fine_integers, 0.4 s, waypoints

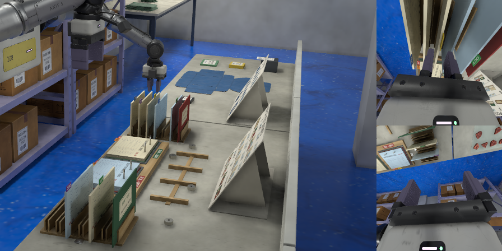R 420 -280 540, 0 0 -100, 0 -100 0, 94. L 340 700 202, 0 0 -100, 100 2 0, 25. Base. Camera 922 -1574 862, -17 93 -33, 98 20 6
41973,-28009,54011,-31413,9,-5,9400,34000,69984,20168,22002,22353,20,2479,0,0,0

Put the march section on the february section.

41954,-27986,54007,-31414,7,-2,9400,33943,70074,14905,22053,22371,-32,2479,2,8,1
